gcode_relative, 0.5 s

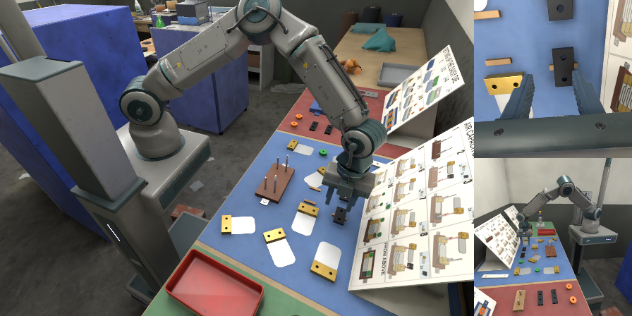R 99 -574 57, 0 0 -100, -7 -100 0, 44. Base. Camera -371 -514 588, 67 35 -66, 42 -90 -5

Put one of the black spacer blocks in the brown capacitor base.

G91 G1 X-3.9 Y-10.4 Z-4.2
